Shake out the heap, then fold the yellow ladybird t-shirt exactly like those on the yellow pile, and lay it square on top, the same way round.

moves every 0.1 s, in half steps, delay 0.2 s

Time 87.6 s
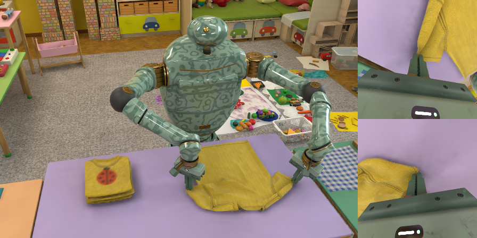C534 R512736483500600499413500550002e452648507 L617733489481597518430474567003e643667549

R500504500
hold
R500504502
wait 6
R500506500
hold
hold
R498500502498500502500
R498494500495500505500
R498486498492500507500
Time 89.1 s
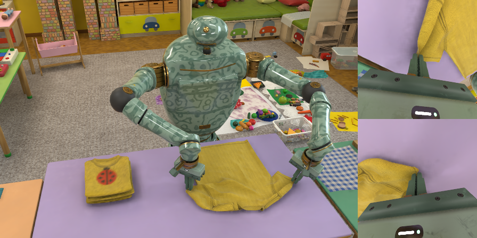C534 R511736483500600499413500550002e452648507 L617733489481597518430474567003e643667549

R500478498488500508500
R500476500486500507500
R500476498488500508500
R500478498488500508500
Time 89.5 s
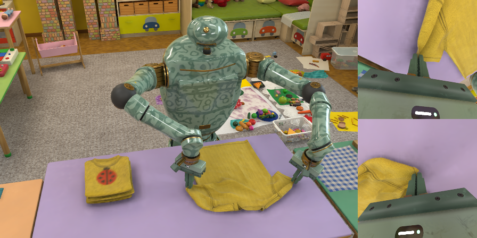C534 R511732483495599491413500550002e454643507 L617733489481597518430474567003e643667549

R500478498488500508500
R502478498488500508500
R502478498488500508500
R503480496488500508500
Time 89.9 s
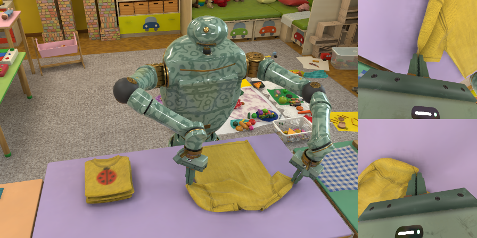C534 R512727482490598483413500550002e456639508 L617733489481597518430474567003e643667549

R503480496486500507500
R503480496486500507500
R505480497488500508500
R505482495488500508500
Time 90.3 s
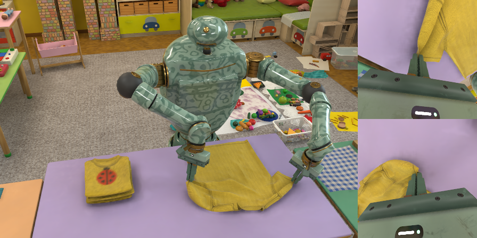C534 R512723481485595474413500550002e460634509 L617733489481597518430474567003e643667549

R505482495488500508500
R505486497489500506500
R502490498493500505500
R500496498495500503500
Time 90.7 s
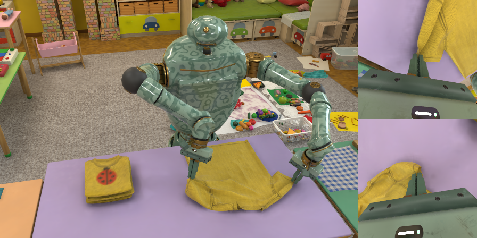C534 R514718480480592465413500550002e465629510 L617733489481597518430474567003e643667549

hold
hold
hold
hold
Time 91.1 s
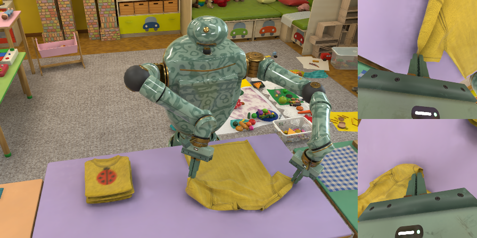C534 R514717480479591463413500550002e466629510 L617733489481597518430474567003e643667549

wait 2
R500506500502500498500
R500514500505500497500
R500520498509500496500
R500524498509500494500
R502524498512500492500
R502520500512500492500
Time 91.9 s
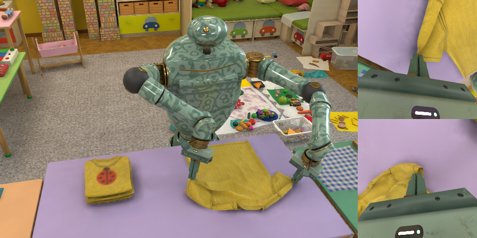C534 R514719479480592467413499550002e465631509 L617733489481597518430474567003e643667549

R504516503511500494500
R507516504509500494500
R513514505510500492500
R517512508512500492500
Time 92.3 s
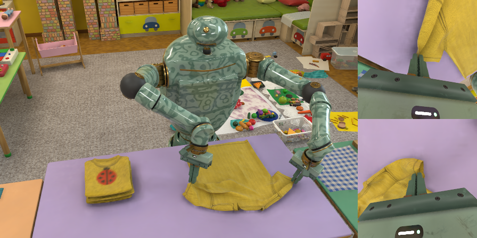C534 R515724479485596476413499550002e462636507 L617733489481597518430474567003e643667549

R519510508511500494500
R521512508511500494500
R523512509512500492500
R523512509512500492500
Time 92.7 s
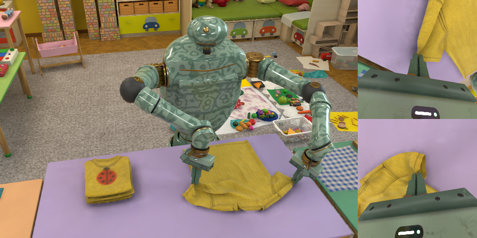C534 R518726480490598484413499550002e463639506 L617733489481597518430474567003e643667549

R525512509509500494500
R526514514509500494500
R528514514512500492500
R528514514512500492500
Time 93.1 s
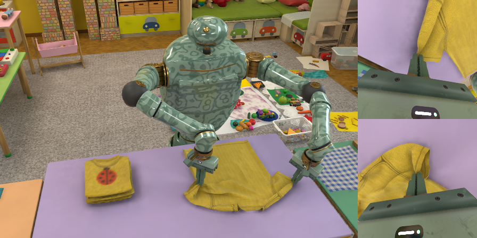C534 R523729482495600492413499550002e465643505 L617733489481597518430474567003e643667549

R524512513509500494500
R518510512
R509506506502500498500
hold
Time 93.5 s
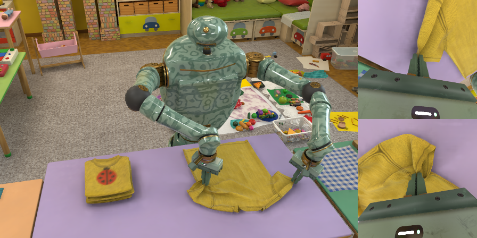C534 R528731485499600499413500550002e467646504 L617733489481597518430474567003e643667549

hold
hold
hold
hold
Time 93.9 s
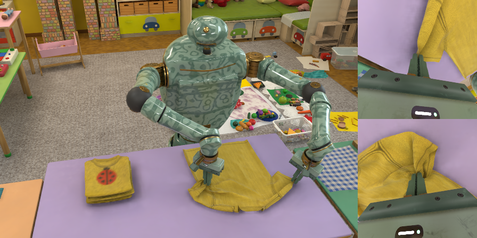C534 R529732485500600500413500550002e467646504 L617733489481597518430474567003e643667549

R500500502500500500520
R500498502
R500496502
R500496500
R500498500
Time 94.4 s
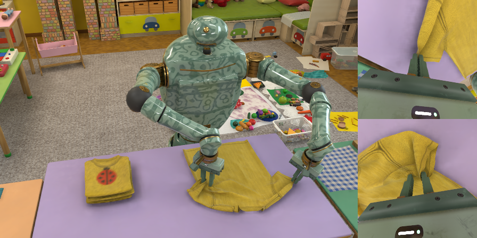C534 R529731485500600500413500550022e467646504 L617733489481597518430474567003e643667549

hold
hold
R500478502500500500514
R500458502500498500500
R498458502500490500500
